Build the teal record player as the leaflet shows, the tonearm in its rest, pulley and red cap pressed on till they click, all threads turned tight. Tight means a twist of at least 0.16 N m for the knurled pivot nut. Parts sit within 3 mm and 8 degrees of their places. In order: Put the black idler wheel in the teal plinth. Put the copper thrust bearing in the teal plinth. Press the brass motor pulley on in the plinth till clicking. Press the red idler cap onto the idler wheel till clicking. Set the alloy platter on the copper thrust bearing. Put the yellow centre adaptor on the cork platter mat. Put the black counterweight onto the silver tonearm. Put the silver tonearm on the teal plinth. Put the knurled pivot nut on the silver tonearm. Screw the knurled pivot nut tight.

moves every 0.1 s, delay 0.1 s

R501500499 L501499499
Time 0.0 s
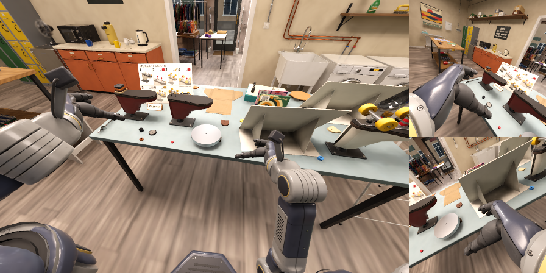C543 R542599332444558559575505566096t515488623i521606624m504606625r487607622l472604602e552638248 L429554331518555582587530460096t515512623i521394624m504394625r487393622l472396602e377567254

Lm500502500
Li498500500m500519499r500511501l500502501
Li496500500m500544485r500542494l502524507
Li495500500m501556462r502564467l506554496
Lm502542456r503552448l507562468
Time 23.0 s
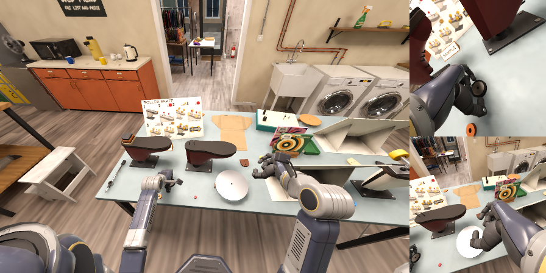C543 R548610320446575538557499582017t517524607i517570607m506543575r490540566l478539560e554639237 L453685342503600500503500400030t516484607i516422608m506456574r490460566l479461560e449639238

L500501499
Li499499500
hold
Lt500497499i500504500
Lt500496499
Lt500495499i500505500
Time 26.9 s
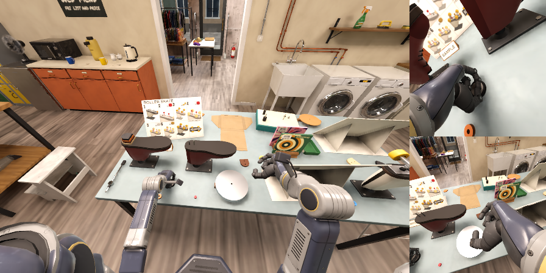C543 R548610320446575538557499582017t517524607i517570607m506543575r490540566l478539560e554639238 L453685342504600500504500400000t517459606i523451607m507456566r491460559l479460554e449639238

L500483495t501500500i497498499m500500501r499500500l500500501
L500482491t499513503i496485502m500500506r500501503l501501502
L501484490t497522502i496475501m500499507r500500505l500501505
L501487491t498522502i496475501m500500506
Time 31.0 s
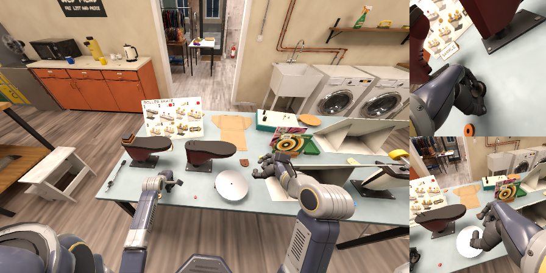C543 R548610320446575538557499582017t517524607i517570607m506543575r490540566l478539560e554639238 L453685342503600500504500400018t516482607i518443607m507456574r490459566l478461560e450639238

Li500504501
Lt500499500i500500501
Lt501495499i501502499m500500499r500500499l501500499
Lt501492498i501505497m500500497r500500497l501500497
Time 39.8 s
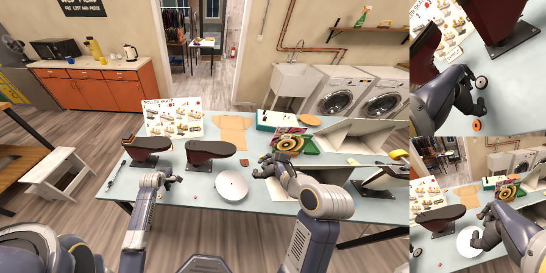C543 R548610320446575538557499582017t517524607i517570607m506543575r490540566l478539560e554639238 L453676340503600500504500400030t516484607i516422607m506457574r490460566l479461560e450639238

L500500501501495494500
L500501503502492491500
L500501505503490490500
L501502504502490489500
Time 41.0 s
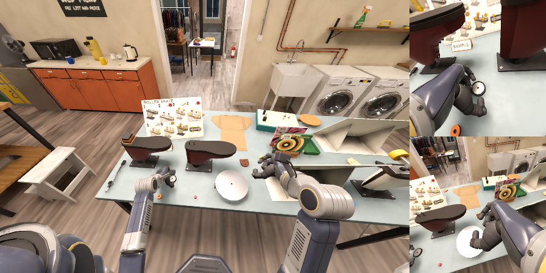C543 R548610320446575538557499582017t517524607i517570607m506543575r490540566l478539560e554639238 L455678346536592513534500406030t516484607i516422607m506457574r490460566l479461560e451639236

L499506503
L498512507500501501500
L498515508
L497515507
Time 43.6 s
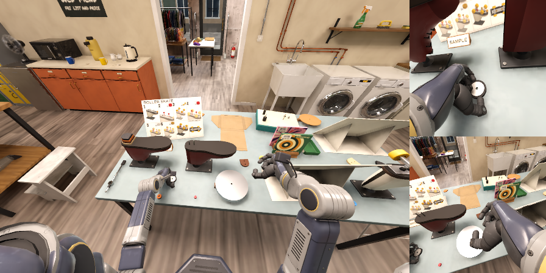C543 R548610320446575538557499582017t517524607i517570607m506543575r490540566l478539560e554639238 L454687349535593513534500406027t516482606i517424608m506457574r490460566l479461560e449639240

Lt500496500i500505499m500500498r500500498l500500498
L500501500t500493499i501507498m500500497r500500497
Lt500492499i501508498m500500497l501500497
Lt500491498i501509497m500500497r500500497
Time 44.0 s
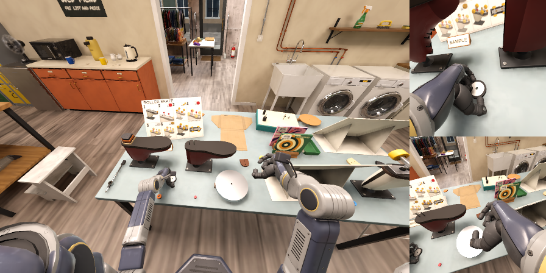C543 R548610320446575538557499582017t517524607i517570607m506543575r490540566l478539560e554639238 L454687350535593513534500406027t516482607i516425607m506457572r490460564l479461558e449639240

Lm500500497r500500497l501499497
Li501508498m500500497
Lm500500497r500500497l500500498
Lm500500497r500500497l500500498
hold
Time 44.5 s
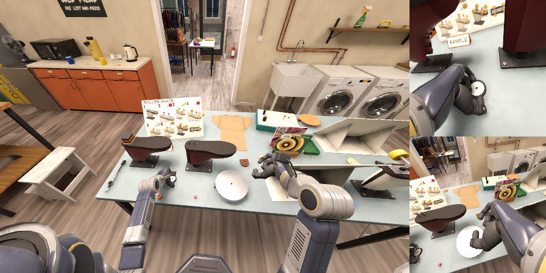C543 R548610320446575538557499582017t517524607i517570607m506543575r490540566l478539560e554639238 L454687350535593513534500406026t517482607i516425607m506457567r490460560l479460554e449639240

L501499499m500500497r500499498l500499498
L501494498
L501486496
L503477490m500499499r499499499l500499499
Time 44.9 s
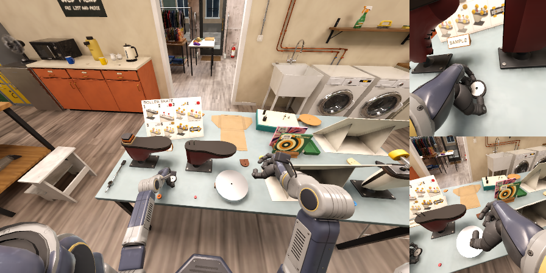C543 R548610320446575538557499582017t517524607i517570607m506543575r490540566l478539560e554639238 L454686349535593513534500406026t516481607i516425608m506457564r490459558l479459552e449639240

L505470484
L507462478
L508457475i501509497m500499499r500499499
L506456472499503500500
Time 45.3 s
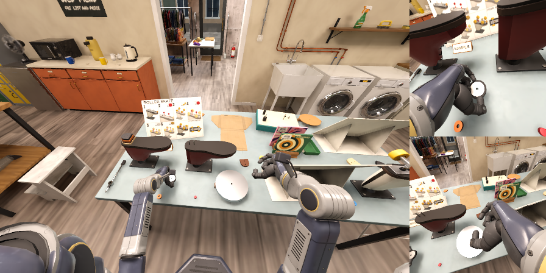C543 R548610320446575538557499582017t517524607i517570607m506543575r490540566l478539560e554639238 L457669340535593513534501406026t516481607i516425608m506456563r490459557l478458551e453638232

L503456471499505500500
L500456471500506500500
L500457470500507500500
L500457469499507500500
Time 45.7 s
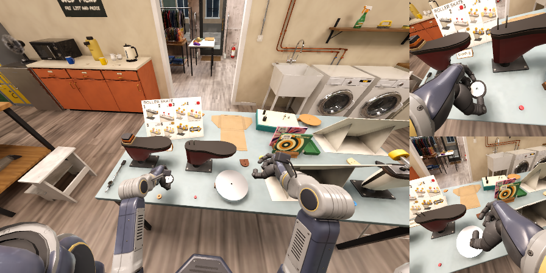C543 R548610320446575538557499582017t517524607i517570607m506543575r490540566l478539560e554639238 L458650328535593510526501404027t516481607i516425608m506455562r490458556l478458551e456637228

L500457470499507499500
L500458471500507499500
L500462474500507500500
L500471480499506500500
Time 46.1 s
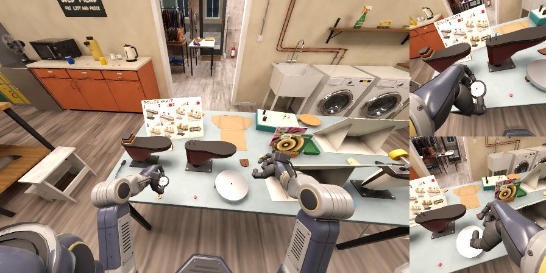C543 R548610320446575538557499582017t517524607i517570607m506543575r490540566l478539560e554639238 L458634317536593508518501402027t516481607i516425608m506455562r490458556l478458551e456638229

L500482487
L499491493500502500500
L499497497500501500500
L500499499
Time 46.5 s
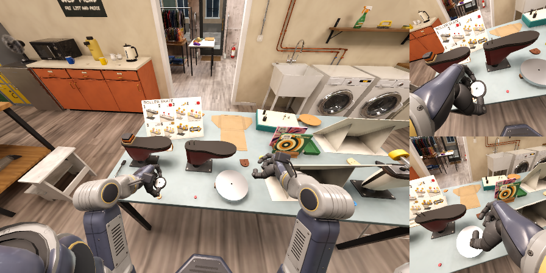C543 R548610320446575538557499582017t517524607i517570607m506543575r490540566l478539560e554639238 L458627312536593505514500401027t516481607i516425608m506455562r490458556l478458551e454639234

hold
B500501500
B500507500
B500518500
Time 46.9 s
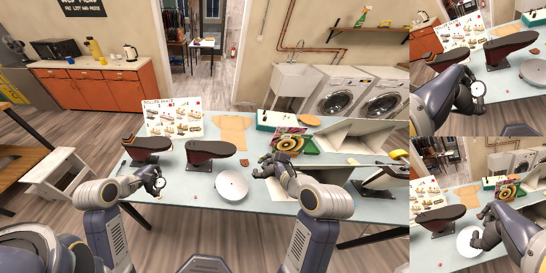C543 R548610320446575538557499582017t517524607i517570607m506543575r490540566l478539560e553639238 L458627312536593505513500401027t516481607i516425608m506455562r490458556l478458551e452639234

B500530500
B500540500
B500548500
B500555500
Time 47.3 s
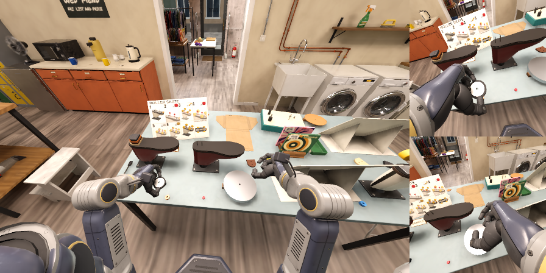C543 R547610320446575538557499582017t517524607i517570607m506543575r490540566l478539560e555639238 L457627312536593505514500401027t516481607i516425608m506455562r490458556l478458551e455639234

B500560500
B500563500
B500563500
B500562500
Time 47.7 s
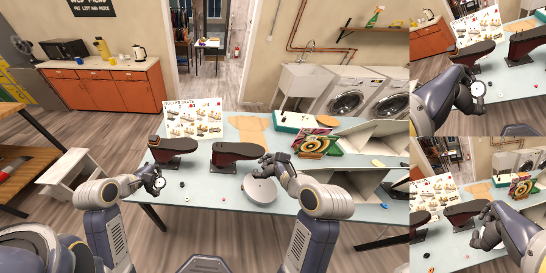C543 R548610320446575538557499582017t517524607i517570607m506543575r490540566l478539560e554639238 L458627312536593505513500401027t516481607i516425608m506455562r490458556l478458551e453639234

B500558500
B500553500
B500546500
B500537500
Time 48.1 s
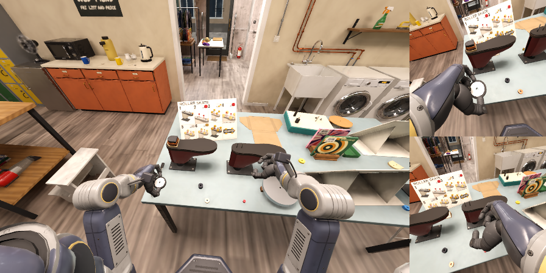C543 R549610320446575538557499582017t517524607i517570607m506543575r490540566l478539560e557639237 L458627312537593505513500401027t516481607i516425608m506455562r490458556l478458551e457639234

B500527500
B500516500
hold
hold
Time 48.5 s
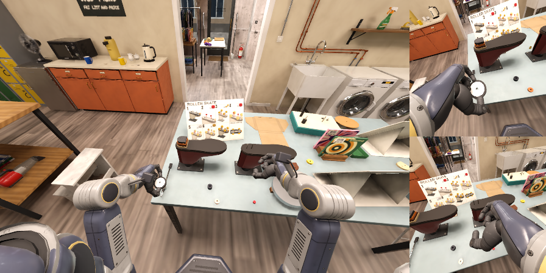C543 R549610320446575538557499582017t517524607i517570607m506543575r490540566l478539560e556639238 L459627312537593505513500401027t516481607i516425608m506455562r490458556l478458551e455639234

hold
hold
hold
hold
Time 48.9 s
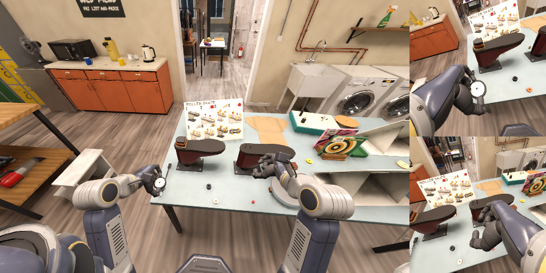C543 R548610320446575538557499582017t517524607i517570607m506543575r490540566l478539560e553639238 L458627312536593505513500401027t516481607i516425608m506455562r490458556l478458551e453639234

hold
hold
hold
R494510497499497498500
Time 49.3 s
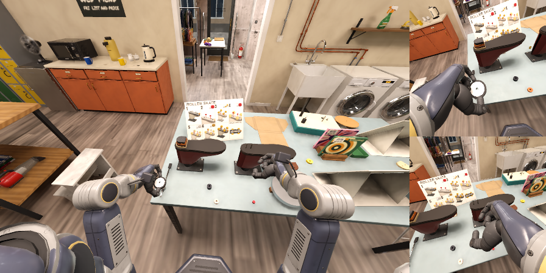C543 R548610320446575538557499582017t517524607i517570607m506543575r490540566l478539560e554639238 L458627312537593505513500401027t516481607i516425608m506455562r490458556l478458551e453639234

R487521494499494496500
R480531491498491495500
R476538490497489493500
R474543490497488492500
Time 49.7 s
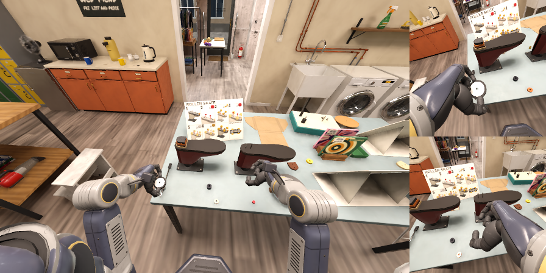C543 R540623317448580529546498589017t517524607i517570607m506543575r490540566l478539560e556638223 L458627312537593505513500401027t516481607i516425608m506455562r490458556l478458551e453639234

R473544489498488493500
R473543489498488493500
R473543489497488492500
R473543489497488492500
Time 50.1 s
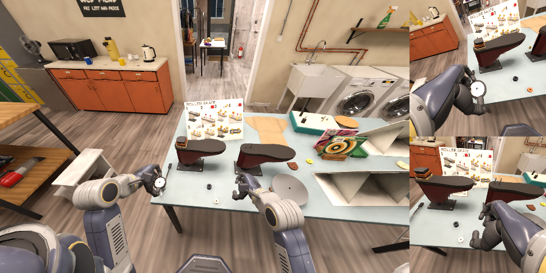C543 R529643312454587516528497596017t517524607i517570607m506543575r490540566l478539560e560635210 L458627312537593505513500401027t516481607i516425608m506455562r490458556l478458551e453639235

R473544489497488493500
R474544490497488493500
R476543494498489493500
R483542502499493495500
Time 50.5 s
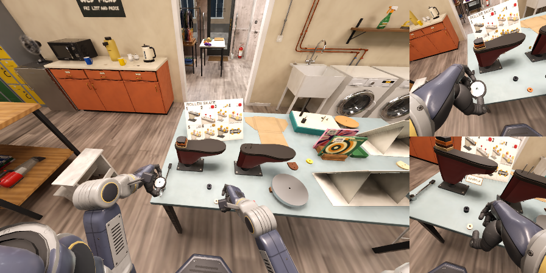C543 R518663308462592504510499599017t517524607i517570607m506543575r490540566l478539560e563634208 L458627312537593505513500401027t516481607i516425608m506455562r490458556l478458551e453639235

R492539510499497498500
R498531513
R501521511
R501510505
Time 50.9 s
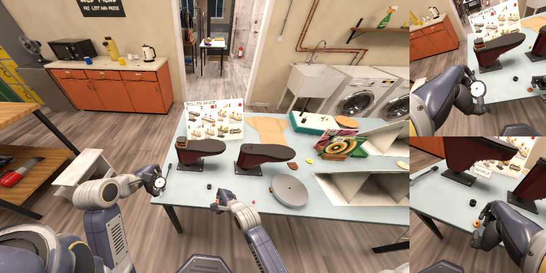C543 R516676312464593502507500600017t517524607i517570607m506543575r490540566l478539560e562635212 L458627312537593505513500401027t516481607i516425608m506455562r490458556l478458551e453639234

R500502501501500500500
hold
hold
hold
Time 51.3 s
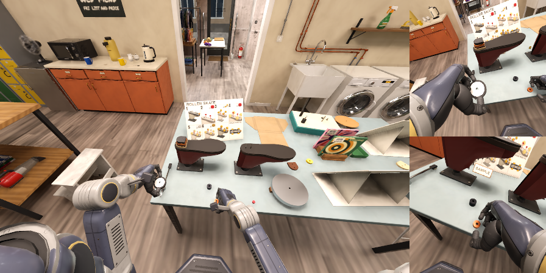C543 R516678313464593503507500600017t517524607i517570607m506543575r490540566l478539560e562636213 L458627312537593505513500401027t516481607i516425608m506455562r490458556l478458551e453639234

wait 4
R500506504
R500513509500499499500
R501516510
R501516508
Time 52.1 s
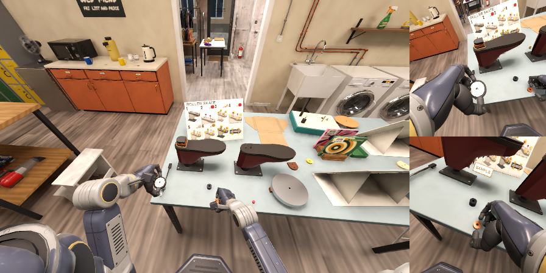C543 R515682316465593502506500600017t517524607i517570607m506543575r490540566l478539560e561637216 L458627312537593505513500401027t516481607i516425608m506455562r490458556l478458551e453639235

R501513504
R501510500
R500505499
R500502499
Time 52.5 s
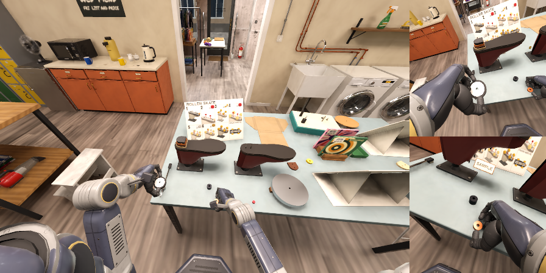C543 R516687318465594502506500600017t517524607i517570607m506543575r490540566l478539560e560637217 L458627312537593505513500401027t516481607i516425608m506455562r490458556l478458551e453639234

hold
hold
Rt501505500i501496501
R500499499
Ri501495500
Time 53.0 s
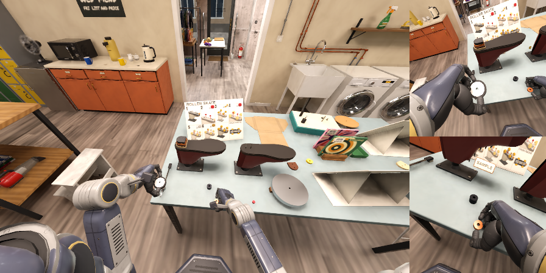C543 R516687318465594502506500600015t517526607i517568608m506543575r490540566l478539560e560637217 L458627312537593505513500401027t516481607i516425608m506455562r490458556l478458551e453639234

Ri500495500
Rt500502500i500495500
Rt499499499i500498499m500500499
Rt500502498i501496497m500500497r500500498l501500498
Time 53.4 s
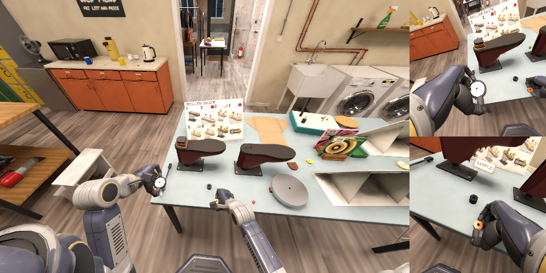C543 R516687318465593502506500600010t518528607i518564609m506543575r490540566l478539560e560637217 L458627312537593505513500401027t516481607i516425608m506455562r490458556l478458551e453639234

Rt500506497i501494496r500500497
R500500499m500500497r500500497l501500497
Rt500508497i501492497m500500497r500500497
Rm500500497r500500497l501500497
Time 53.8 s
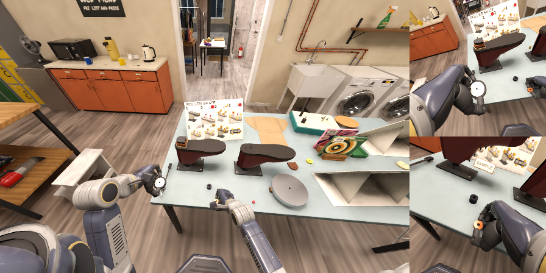C543 R516687318465594502506500600009t518529606i518564607m506543571r490540563l479539557e560637217 L458627312537593505513500401027t516481607i516425608m506455562r490458556l478458551e453639234

Rm500500497r500500497
Rm500500497r500500497l500500498 Lt499492497r500499499
R500497499m500500497r500500497l500500498
R500491498
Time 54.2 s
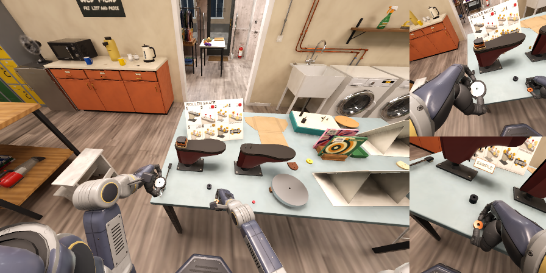C543 R516687318465593502506500600009t518529606i518564608m506543567r490540559l479539554e560637217 L458627312537593505513500401027t516481607i516424608m506455562r490457556l478458551e453639234

R500484494m500500497r500501498l500501498
R500477488
R499469482
R499461477i502491496m500501499r499501499l500501499
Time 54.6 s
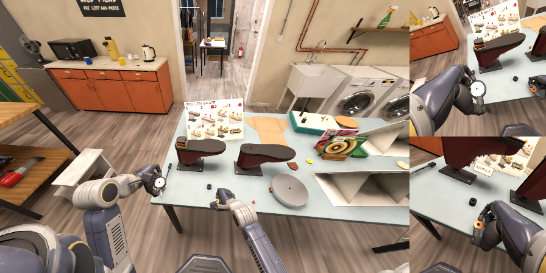C543 R516679314465594503507500600009t518529606i518564608m506543564r490541558l479540552e561636214 L458627312537593505513500401027t516481607i516424608m506455562r490457556l478458551e453639234

R505459478499501500500
R516460484499503500500
R527462491500504500500m500501499r500501499l500501499
R534464496500505500500
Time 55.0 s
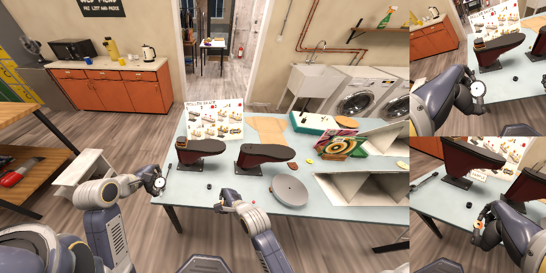C543 R522660307465594504511500599010t518529606i518564608m506544563r490541557l478541551e563634207 L458627312537593505513500401027t516481607i516424608m506455562r490457556l478458551e453639235

R537465498500505500500
R538465498500505500500
R537465498499505500500
R537465498499506500500
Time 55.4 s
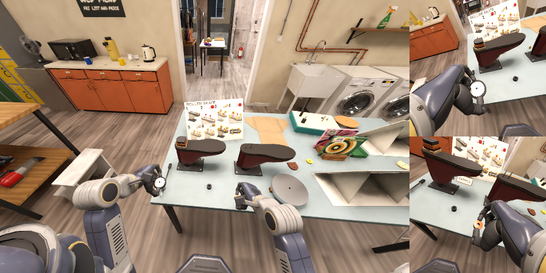C543 R538644306465593507519500598010t518530606i518564608m506545562r490542556l478542551e559635209 L458627312537593505513500401027t516481607i516424608m506455562r490457556l478458551e453639235

R537465498500506500500
R536467498500505500500
R530472498500504500500
R522479499500503500500
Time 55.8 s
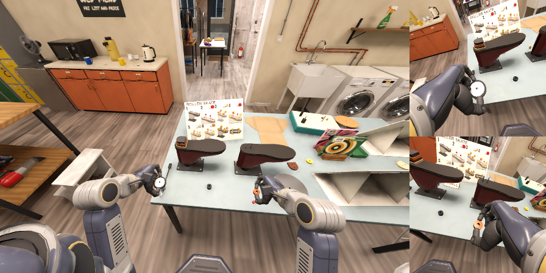C543 R552632306465593509526500597010t518530606i518564608m506545562r490542556l478542551e555637218 L458627312537593505513500401027t516481607i516424608m506455562r490457556l478458551e453639235

R513487499
hold
hold
hold
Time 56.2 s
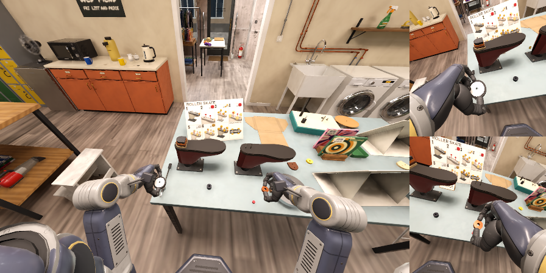C543 R557627306465593510528500596010t518530606i518564608m506545562r490542556l478542551e553639228 L458627312537593505513500401027t516481607i516424608m506455562r490457556l478458551e453639234

hold
B500501499
B499505495
R500499499 B497510489
Rt501506498r500501500 B495515484
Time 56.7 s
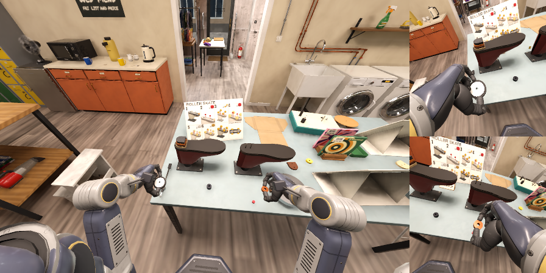C543 R556627306465593510527500596010t518530606i518564608m506545562r490542556l478542551e552639227 L458627312536593505513500401027t516481607i516424608m506455562r490457556l478458551e452639234

B494520479
B492526473
B491531467
B490535462
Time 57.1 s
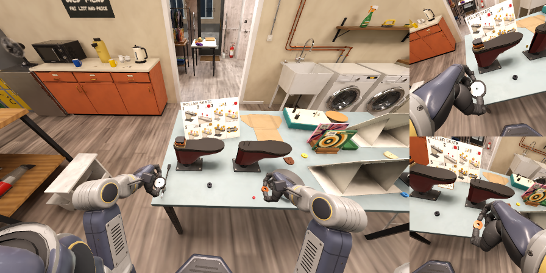C543 R556627306465593510528500596010t518529607i518564608m506545562r490543556l478542551e551639227 L458627312536593505514500401027t516481607i516424608m506455562r490457556l478458551e451639234

B489539458
B488544453
B487548449
B486552445
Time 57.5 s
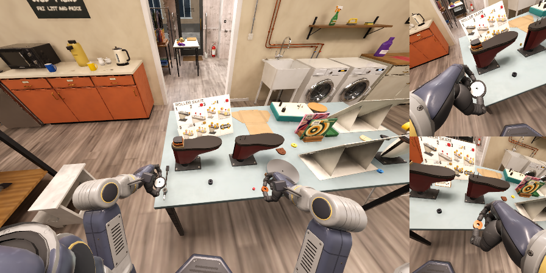C543 R556627306465593510528500596010t518529607i518564608m506545562r490543556l478542551e552639228 L458627312536593505513500401027t516481607i516424608m506455562r490457556l478458551e453639234

B486555441
B485558438
B484561435
B484564432
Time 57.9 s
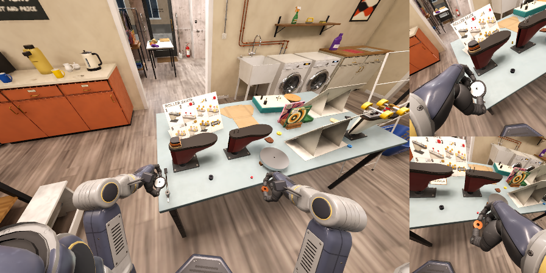C543 R557627306465593510528500596010t518529607i518563608m506545562r490543556l478542551e550639226 L458627312536593505513500401027t516481607i516424608m506455562r490457556l478458551e450639235

B484567430
B483569428
B483570426
B483570425
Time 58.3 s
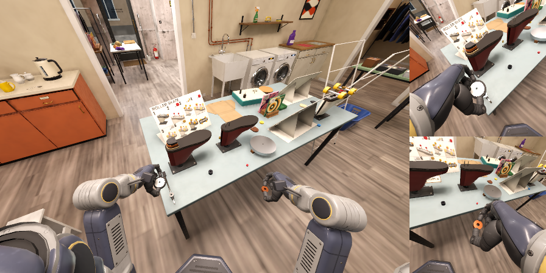C543 R557627306465593510528500596010t518529607i518563608m506545562r490543556l478542551e553639228 L458627312536593505513500401027t516481607i516424608m506455562r490457556l478458551e453639235

B483571424
B483571424
B482571424
B482571425
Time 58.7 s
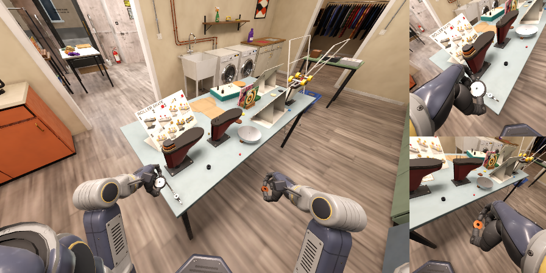C543 R557627306465593510528500596010t518529607i518563608m506545562r490543556l478542551e549639226 L458627312536593505513500401027t516481607i516424608m506455562r490457556l478458551e450639235

B483570426
B483569428
B483567429
B484565431
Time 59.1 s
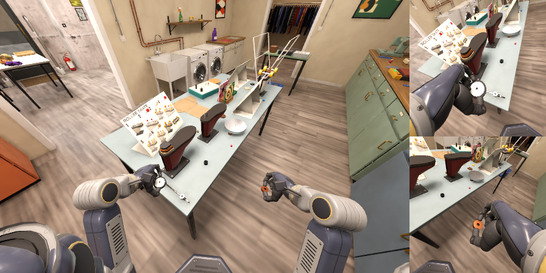C543 R557627306465593510528500596010t518529607i518563608m506545562r490543556l478542551e553639229 L458627312537593505513500401027t516481607i516424608m506455562r490457556l478458551e453639235

B485562434
B485559437
B485556440
B486553444
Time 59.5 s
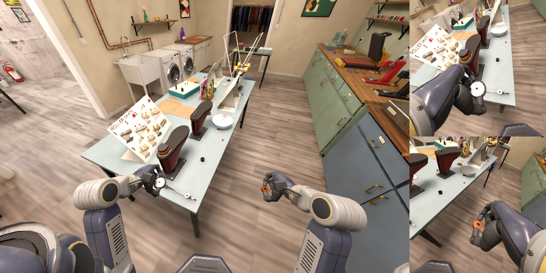C543 R557627306466593510528500596010t518529607i518563608m506545562r490543556l478542551e553639228 L458627312537593505513500401027t516481607i516424608m506455562r490457556l478458551e454639235

B487549448
B488545452
B489541456
B490536461
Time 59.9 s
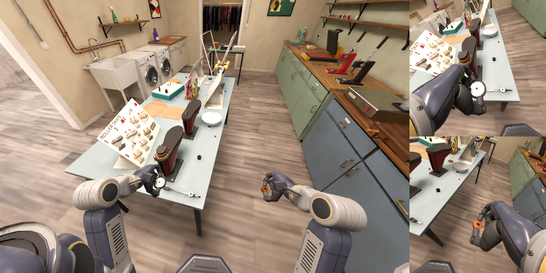C543 R557627306466593510528500596010t518529607i518563608m506545562r490543556l478542551e552639227 L458627312537593505513500401027t516481607i516424608m506455562r490457556l478458551e452639235

B491531466
B492526472
B494522477
B495517482
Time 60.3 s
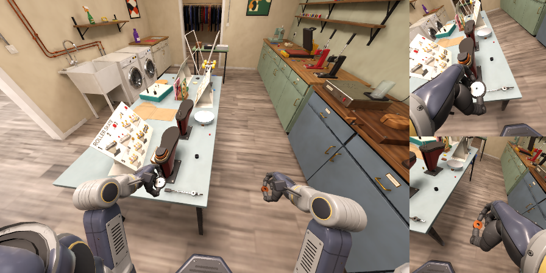C543 R557627306466593510528500596010t519529607i518563608m506545562r490543556l478542551e553639228 L458627312537593505513500401027t516481607i516424608m506455562r490457556l478458551e453639235

B496512487
B498506493
B500502498
B500504501
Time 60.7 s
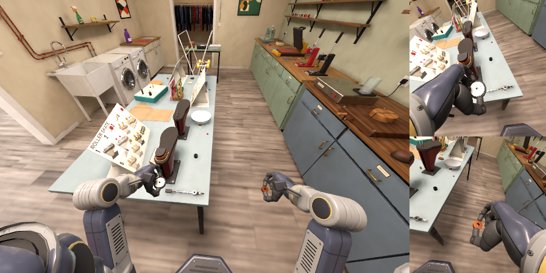C543 R557627306466593510528500596010t519529607i518563608m506545562r490543556l478542551e554639228 L458627312537593505513500401027t516481607i516424608m506455562r490457556l478458551e454639235

Rt499507496 B500509501
B500514500
B500519500
B500524500
